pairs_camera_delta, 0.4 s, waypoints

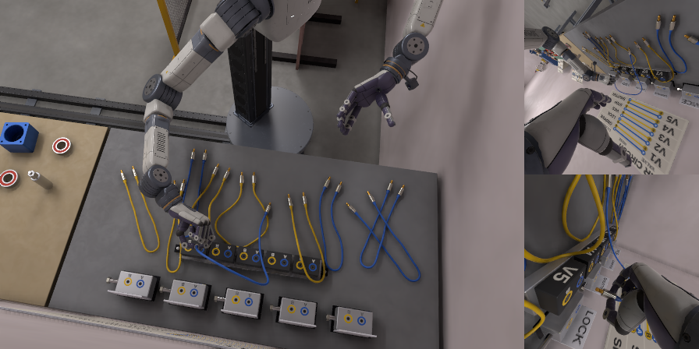R -178 210 1074, 4 100 -1, 100 -4 0, 1, tips 18 35 106, 19 58 108, 7 45 63, -10 43 56, -22 42 51. L 261 -120 973, -16 90 -40, 84 -9 -54, 96, tips 15 12 123, 21 -106 124, 4 -106 125, -13 -107 122, -28 -104 102. Base. Camera 1184, -1 -38 -92

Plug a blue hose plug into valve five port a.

R: position x=+2 y=+5 z=+2 rotation rx=+0.0 ry=+0.0 rz=+0.1 grip=-1 thumb thumb_x=+2 thumb_y=+11 thumb_z=-5 index index_x=+2 index_y=-9 index_z=-5 middle middle_x=+0 middle_y=-1 middle_z=+0 ring ring_x=+0 ring_y=-1 ring_z=-1 little little_x=+0 little_y=+0 little_z=+0 | L: position x=+0 y=+0 z=+0 thumb thumb_x=+0 thumb_y=+0 thumb_z=+0 middle middle_x=+0 middle_y=+0 middle_z=+0 | base forward=+0 left=+0 turn_left=+0.0
